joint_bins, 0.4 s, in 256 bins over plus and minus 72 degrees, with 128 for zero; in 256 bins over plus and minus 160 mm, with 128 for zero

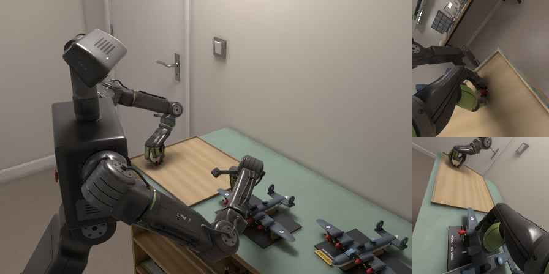R joints 50 8 -56 80 67 -62 -29, 482 116 87, 2 17 -99, 17 97 17, 0, tips 21 44 80, 17 48 125, 6 44 74, -10 40 66, -22 38 59. L joints 52 74 -76 67 107 -100 -172, 300 521 20, 7 -18 -98, 93 38 0, 25, tips 15 -27 124, 24 -67 125, 7 -67 125, -9 -40 66, -21 -39 59. Torso joints 460. Base. Camera -28 -1123 969, 28 85 -45, 95 -31 1

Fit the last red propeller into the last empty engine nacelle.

128 128 128 128 128 128 128 0 128 128 128 128 128 128 128 128 128 128 128 128 128 128 128 128 128 128 128 128 128 128 25 128 123 128 128 132 128 128 133 128 128 128 128 128 128 128 128 128 128 128
